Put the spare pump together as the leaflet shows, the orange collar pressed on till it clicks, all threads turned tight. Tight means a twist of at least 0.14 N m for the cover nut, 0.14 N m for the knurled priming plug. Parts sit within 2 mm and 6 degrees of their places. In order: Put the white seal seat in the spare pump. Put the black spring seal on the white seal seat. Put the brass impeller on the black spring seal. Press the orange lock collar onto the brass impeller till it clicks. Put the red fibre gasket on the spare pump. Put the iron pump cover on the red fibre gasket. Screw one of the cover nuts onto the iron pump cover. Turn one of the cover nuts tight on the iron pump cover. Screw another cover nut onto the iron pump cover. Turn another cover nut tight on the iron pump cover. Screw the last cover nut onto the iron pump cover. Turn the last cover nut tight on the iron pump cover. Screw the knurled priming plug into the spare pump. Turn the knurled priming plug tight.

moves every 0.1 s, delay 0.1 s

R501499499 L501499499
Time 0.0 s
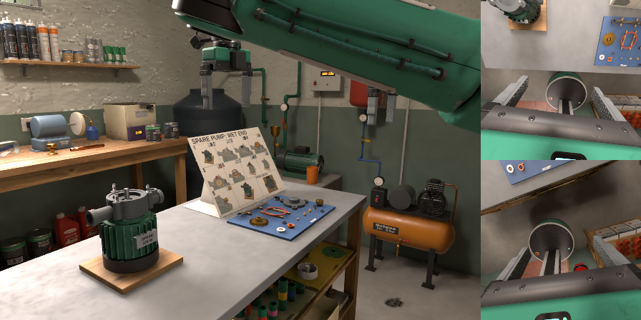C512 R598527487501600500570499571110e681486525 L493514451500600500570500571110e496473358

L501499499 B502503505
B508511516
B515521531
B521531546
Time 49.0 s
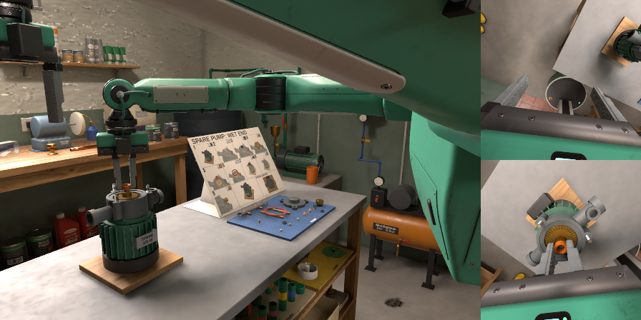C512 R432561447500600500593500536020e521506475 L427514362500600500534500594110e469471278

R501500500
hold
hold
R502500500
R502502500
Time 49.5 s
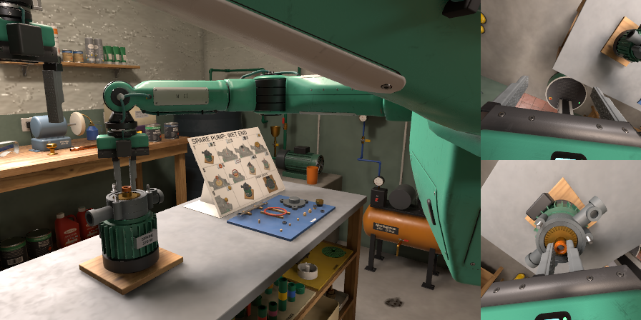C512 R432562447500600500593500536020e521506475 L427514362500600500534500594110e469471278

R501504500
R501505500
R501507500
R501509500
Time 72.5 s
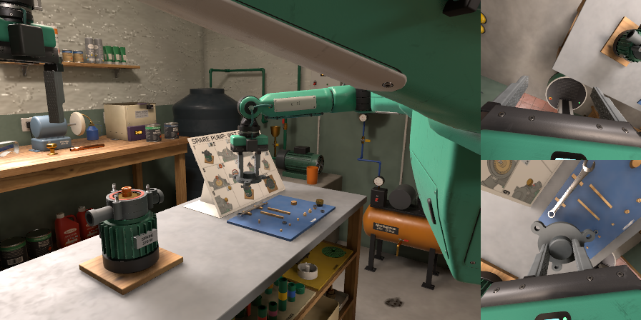C512 R503570511500600500597500523039e596508516 L427514362500600500534500594110e469472279

R464477464e457497494 Le499498502
R464478464
R464478465
R463477464
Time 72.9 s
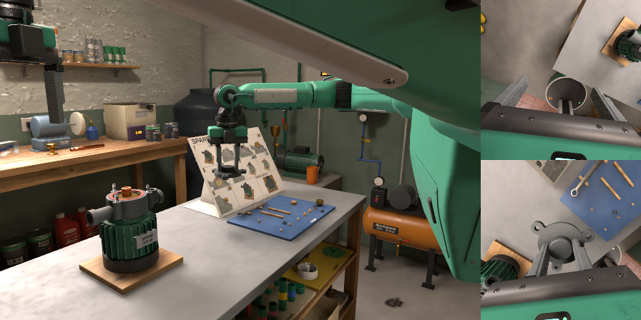C512 R487561496500600500597500523039e578507513 L428514362500600500534500594110e469471278

R464478464
R464479464
R463481463
R462483462e453491476
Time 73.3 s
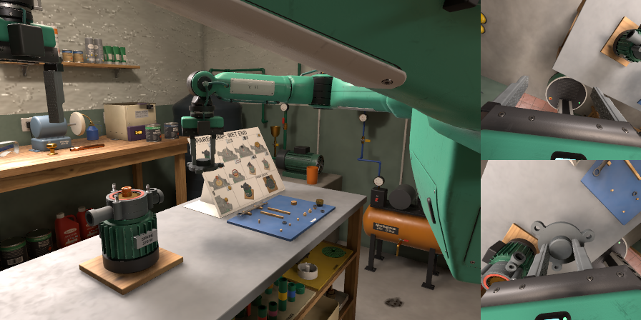C512 R470553481500600500597500523039e559504507 L427514362500600500534500594110e469471278

R462488463e455493474
R462490463e456494471
R463495463
R462497462
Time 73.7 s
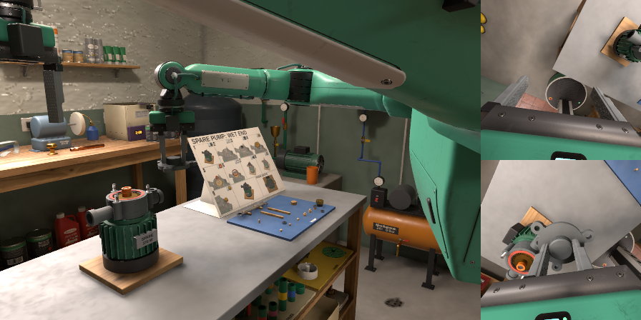C512 R453550465500600500597500523039e541502495 L427515362500600500534500594110e469471278

R462498463
R465500466
R472502472
R480502480
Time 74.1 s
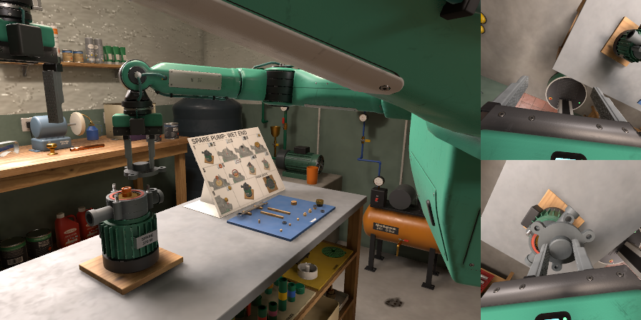C512 R437551451500600501597500523039e525501480 L427515362500600500534500594110e469471278

R489502489
R495503494499500500500
R497504496
R498503496
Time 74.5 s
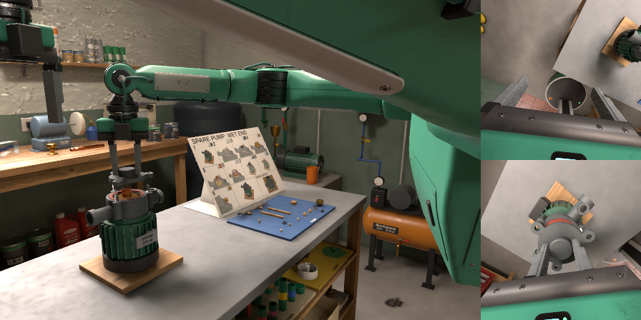C512 R432553447500600500597500523039e522503475 L427514362500600500534500594110e469471278

R499501498
hold
hold
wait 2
R502497500
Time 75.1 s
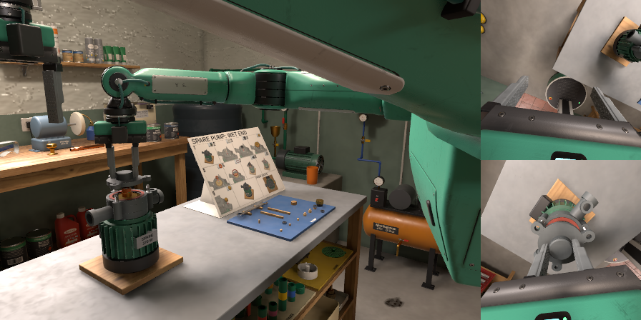C512 R432554447500600500597500523039e521503474 L427514362500600500534500594110e469471278

R503497501
hold
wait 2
R502499500
R502501499
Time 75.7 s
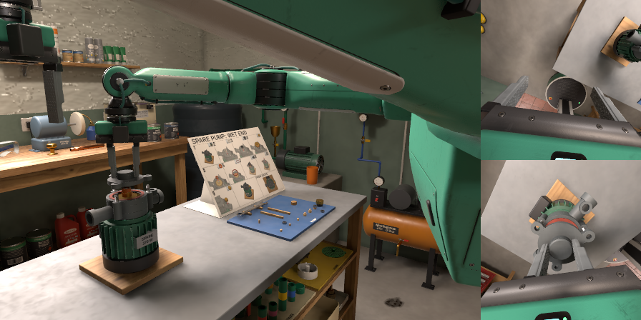C512 R432554447500600500597500523039e521503475 L427514362500600500534500594110e469471278

R502503499
R502504500
R502504500
R502503500
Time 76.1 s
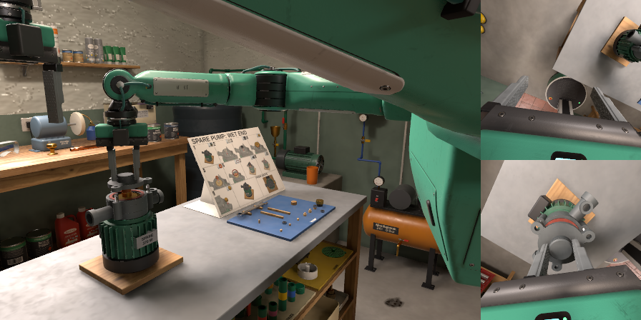C512 R432556447500600500597500523039e522504475 L427514362500600500534500594110e469471278

R502503500
R501503500
R501504500
R502504500
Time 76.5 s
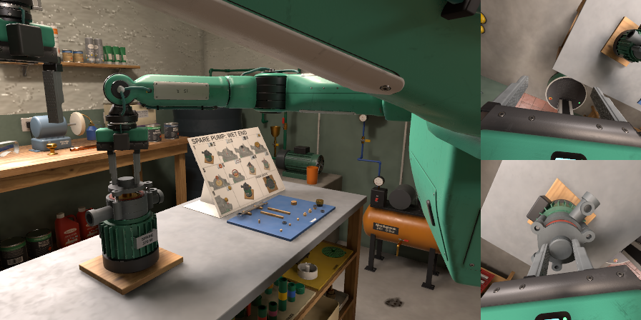C512 R432559447500600500597500523039e521505475 L427514362500600500534500594110e469471278

R502503500
R502503500
R502504500500501500510
R502501500500501500509
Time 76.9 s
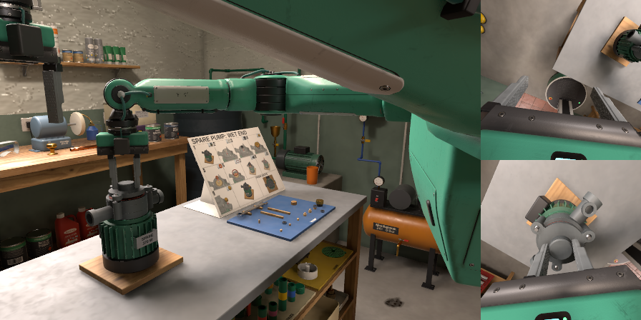C512 R432561447500600500597500523039e522507475 L427514362500600500534500594110e469471278

hold
R501499500
R501500500
hold
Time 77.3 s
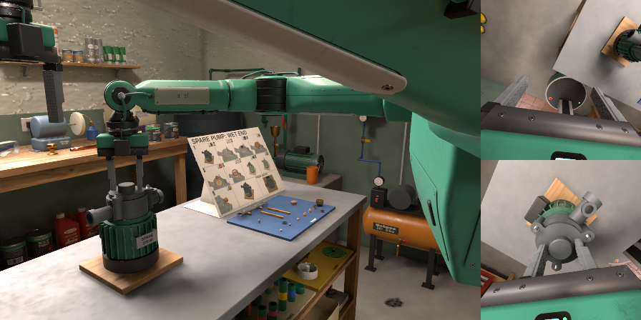C512 R432562447500600500598500522048e521507475 L427514362500600500534500594110e469471278

hold
hold
R502491500
R503482501
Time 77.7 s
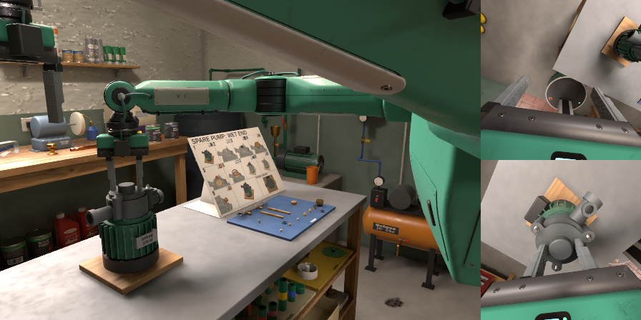C512 R432561447500600500598500522048e522506475 L427514362500600500534500594110e469471278

R510473505
R520471511
R533482519500498500500
R543495525500497500500
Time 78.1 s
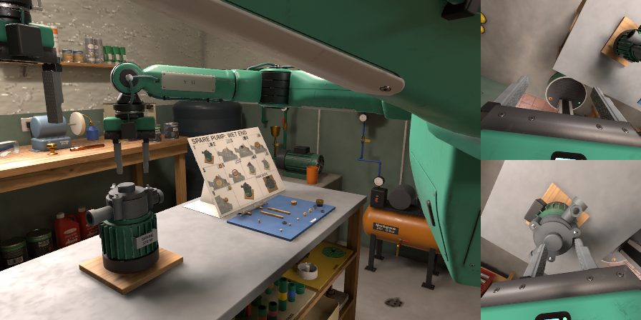C512 R440550451500600500597500523048e528502483 L427514361501600500534500594110e469471278

R545505527500497500500
R545509527500497500476
R544513526500497499500
R544515525500497499500
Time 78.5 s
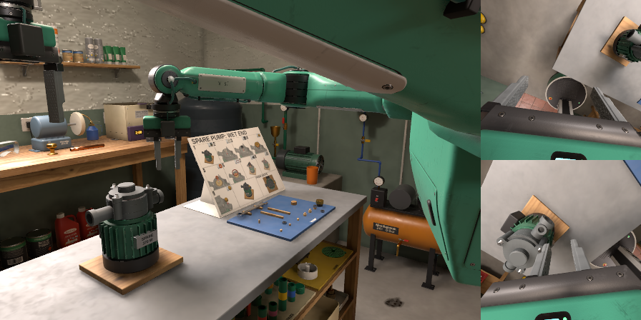C512 R462555464499600500596501528024e546504499 L427514362500600500534500594110e469471278

R543518524500497499500
R542521524500497499500
R542522525500497499500
R541522524500497500500e541507517
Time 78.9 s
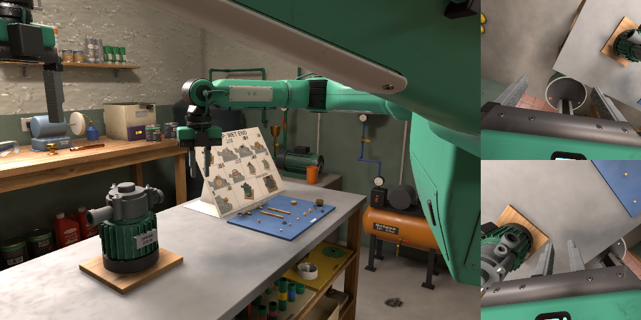C512 R478563474500600500595500532024e564508509 L428514362500600500534500594110e469471278

R541522523500497500500e542506515
R540522523500497500500e540506512
R541523524500497499500e540505510
R540522523500497499500
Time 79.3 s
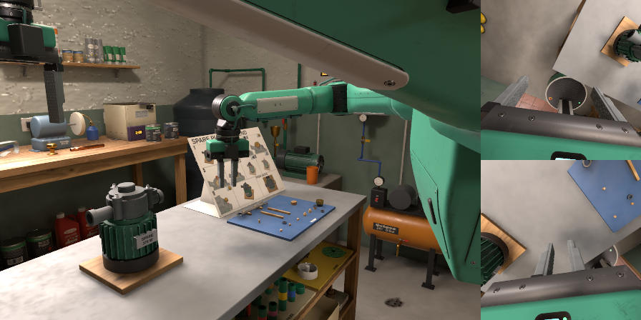C512 R498575485500600500593500537024e583510515 L428514362500600500534500594110e469471278

R540522523500497500500
R540522523500497500500
R540522523500497500500
R541522524500497500500
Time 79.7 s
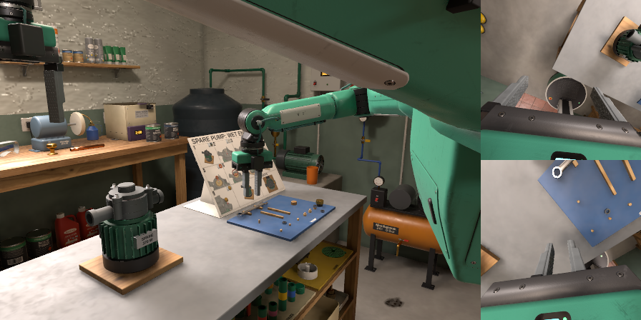C512 R513584494500600500591500541024e602512516 L428514362500600500534500594110e469471279

R541522524500497500500
R540522523501497500500
R536523520501497500500
R531523517500498500500
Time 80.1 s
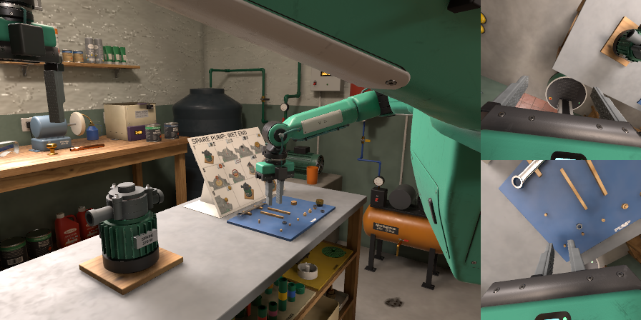C512 R530594504500600500589500545024e619511515 L428514362500600500534500594110e469471279

R521519512500498500500
R512514507
R506507502
hold
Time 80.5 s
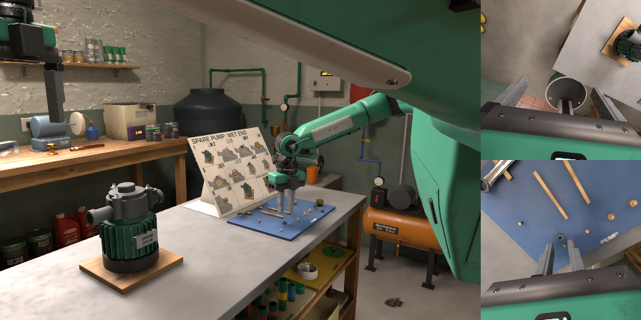C512 R537601508500600500588500547024e623510514 L428514362500600500534500594110e469471279

hold
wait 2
R500499498500499500500
R499499498
hold
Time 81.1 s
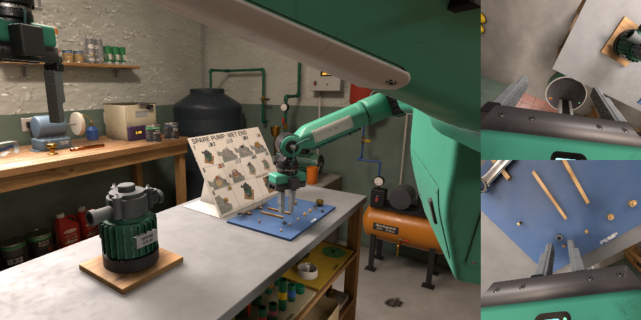C512 R537601508500600500588500547024e623510514 L428514362500600500534500594110e469471279

hold
hold
R500505500500501500500
R499512500500502500500
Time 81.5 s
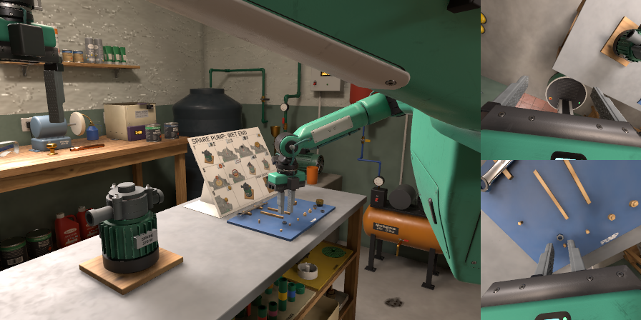C512 R536602508500600500588500547024e622511514 L428514362500600500534500594110e469471279

R499517500
R500517500
R500512499
R501506499
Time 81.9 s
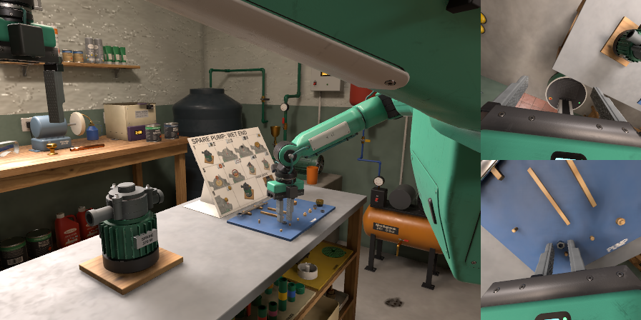C512 R536609509500600500589500546024e619513515 L427514362500600500534500594110e469471279

R501502499
hold
hold
R500499499500500500476
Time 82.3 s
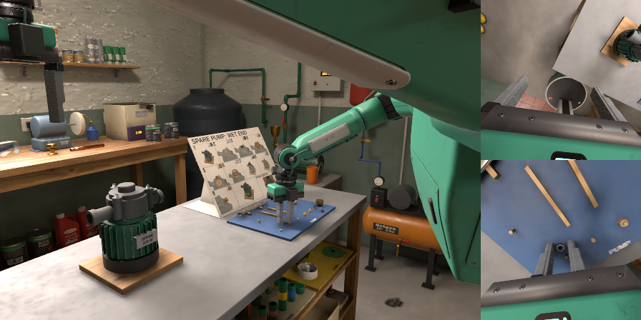C512 R536610509500600500589500546024e619513515 L428514362500600500534500594110e469471279

hold
hold
hold
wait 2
R501490499
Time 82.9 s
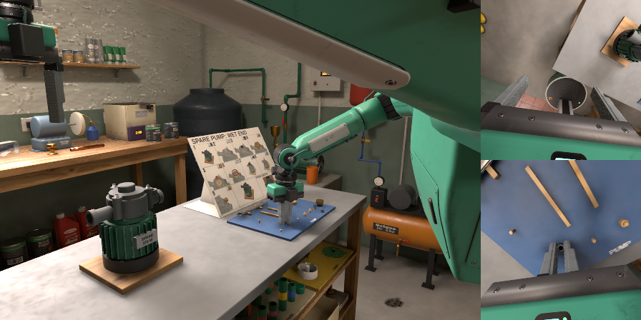C512 R536610509500600500589500546012e619513515 L428514362500600500534500594110e469471279

R500480498
R494469496
R486463492
R474464486500498500500
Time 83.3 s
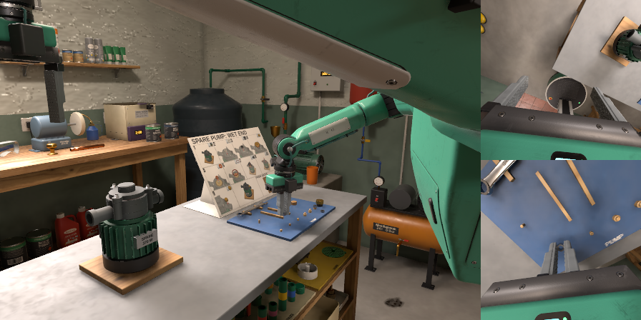C512 R533598507500600500589500546012e620511515 L428514362500600500534500594110e469471279

R464469481500496500500e466501504
R459473478500494500500e459499504
R458474479501493500500e457501502
R459473479501492500500e456502500
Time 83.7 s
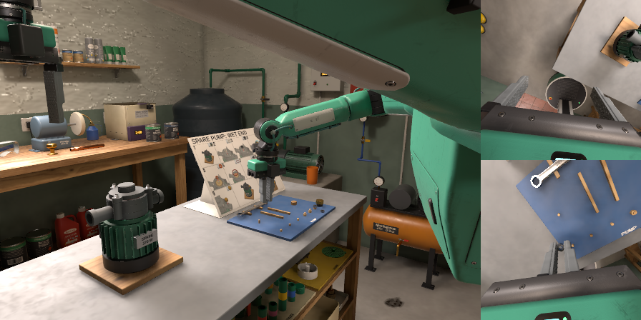C512 R516586499500600500585500553012e605511516 L427515362501600500534500594110e469471279

R460473478500492500500e455500498
R460473479500492500500
R459474479500492501500
R458474478500492501500
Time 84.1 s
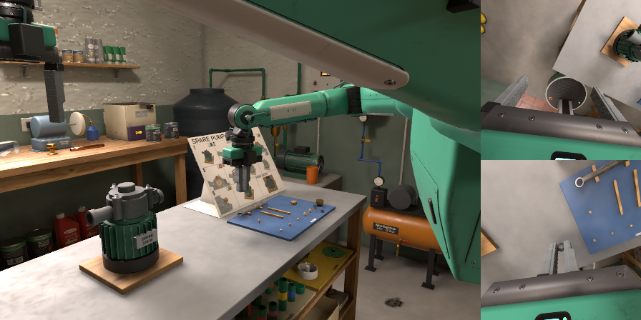C512 R497575491500600500578500563012e587511515 L428514362500600500534500594110e469471279

R459474478500492500500
R459473479500492500500
R460474479501492500500
R459474478501491501500
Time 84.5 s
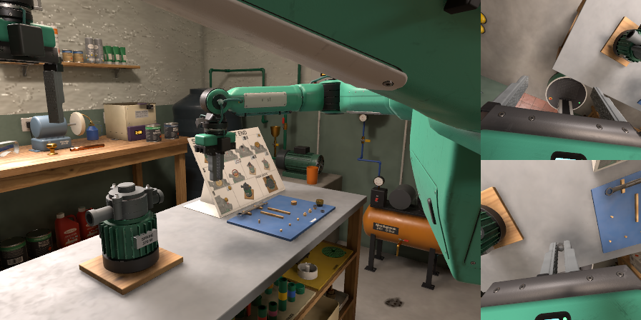C512 R479564482500600500570500572012e567508510 L427514362500600500534500594110e469471279

R458476478500492501500e454489480
R457479478500492501500
R456483478500492500500
R456487477500492500500
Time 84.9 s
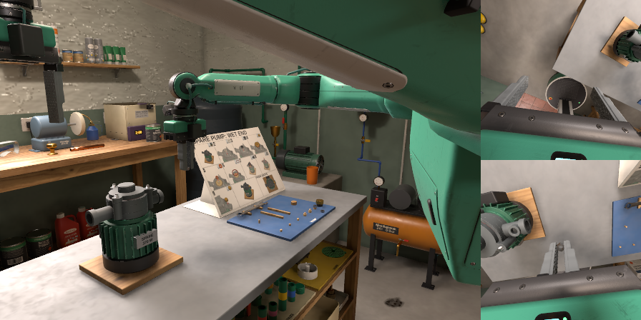C512 R459555473500600500560500580012e548504500 L427514362500600500534500594110e469471278

R454490476501492501500
R454495477501492501500
R454499477501492501500
R456501478501492501500
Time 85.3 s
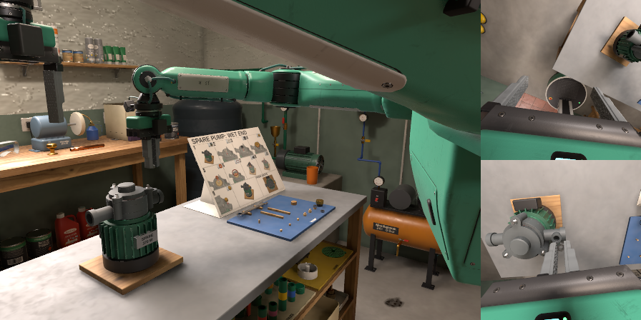C512 R436553462501600500548500588012e529502484 L427514362500600500534500594110e469471278

R459502479500492501500
R468503484500492501500
R478504489501492501500
R488504494501492501500
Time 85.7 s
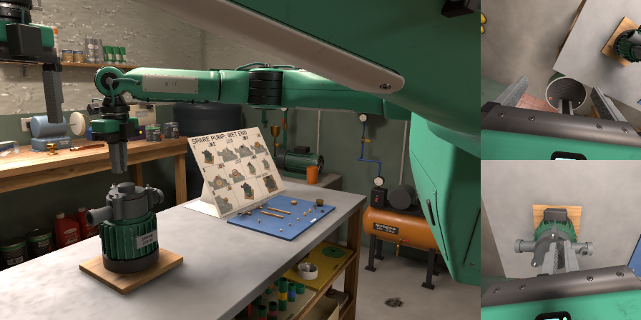C512 R423554456501600500539500592012e516502467 L427515361500600500534500594110e469471278

R493504497500493501500
R496505498500495501500
R497505499500497501500
hold
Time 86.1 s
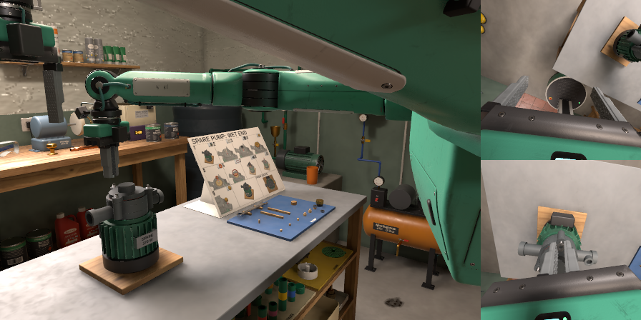C512 R420556455500600500531500595012e514503462 L427514362500600500534500594110e469471278

hold
R502499500
hold
R503499499
R504501499
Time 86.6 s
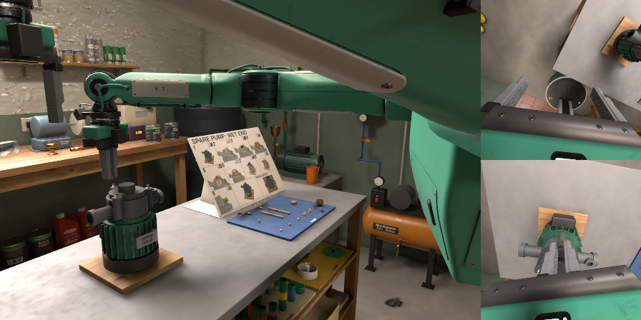C512 R420557454499600500531500595012e514504462 L427514362500600500534500594110e469471278

R506502499
R507503498
R507502498
R505501499
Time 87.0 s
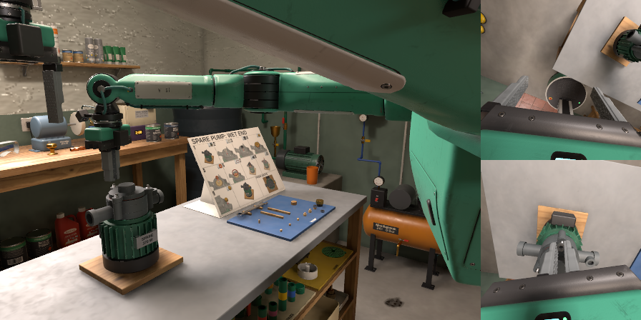C512 R422558454499600500531500595012e515504465 L427514362500600500534500594110e469471278

hold
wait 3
R502499500
R503499501
hold
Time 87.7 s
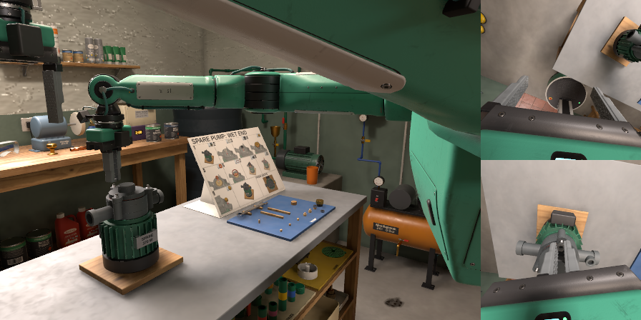C512 R422558454499600500531500595012e516504466 L427514362500600500534500594110e469471278

hold
hold
R502501500
R502503500
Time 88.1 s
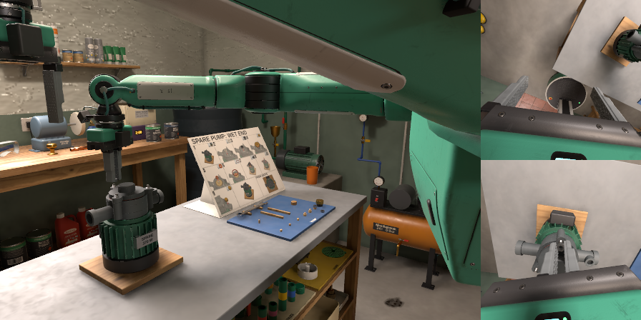C512 R422558454499600500531500595012e516505466 L427514362500600500534500594110e469471278

R501504501
R501505501
R502505500
hold
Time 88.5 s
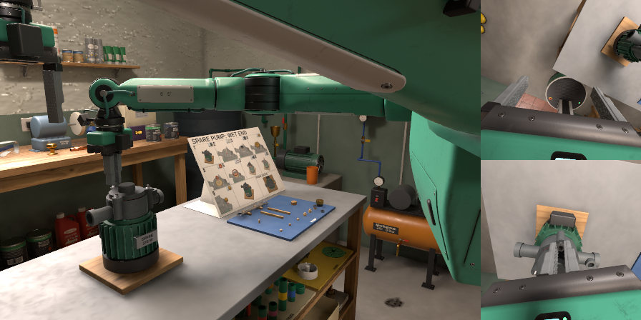C512 R422561454499600500531500595012e516506466 L427514361500600500534500594110e469471278

hold
hold
R502500500500521499500
R502501500499543499500
R502501500499552500500
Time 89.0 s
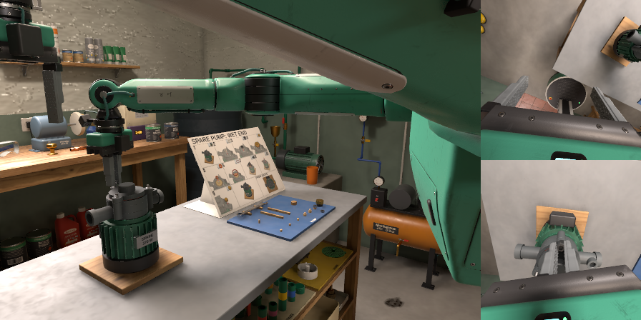C512 R422561454500600500551500586012e515506465 L427514362500600500534500594110e469471278

R503501501500552500500
R502500501499553500500
R502500500499552500500
R502500500499552500500
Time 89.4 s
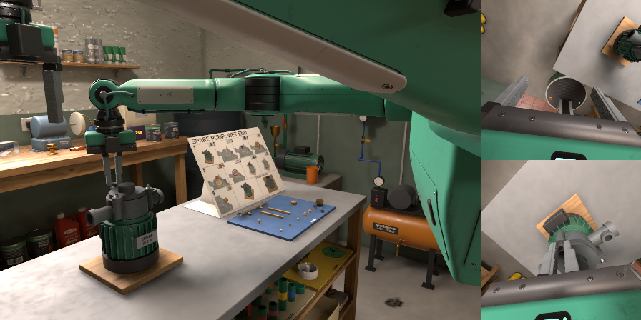C512 R422561454500600500597500525012e515506465 L427514361500600500534500594110e469471278

R502500500499551500500
R502500500499552500500
R502500500499552500500
R502500500499552500500
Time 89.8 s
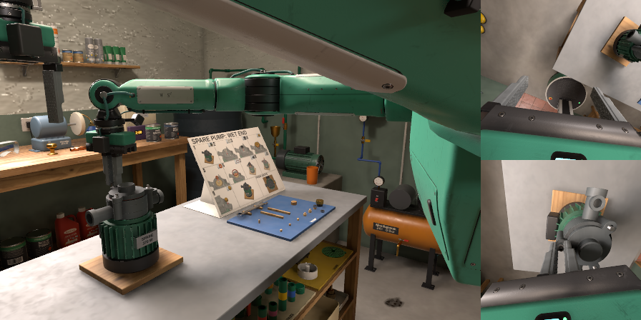C512 R422561454500600501587501450012e516506466 L427514362500600500534500594110e469471278

R502500500499552500500
R502500500499553500500
R502500500499553499500
R502500501499552500500
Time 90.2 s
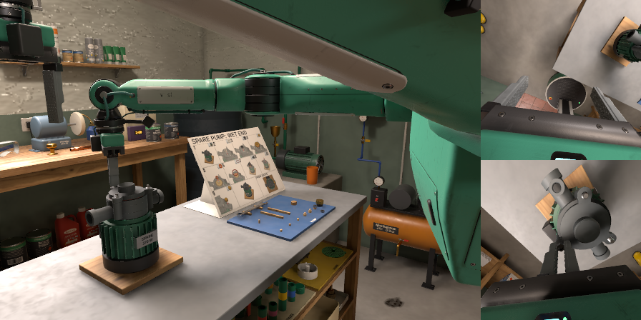C512 R422561454500600501526501403012e515506465 L427514362500600500534500594110e469471278

R502500501499552500500
R502500501499552500500
R502500501499552500500
R502500501499552500500
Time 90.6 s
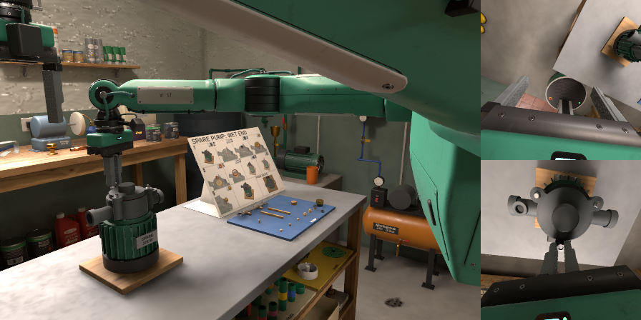C512 R422561454500600501450500413012e516506466 L427514361500600500534500594110e469471278

R502500501499552500500
R502500501499551500500
R502500501499552500500
R502500501499552500500
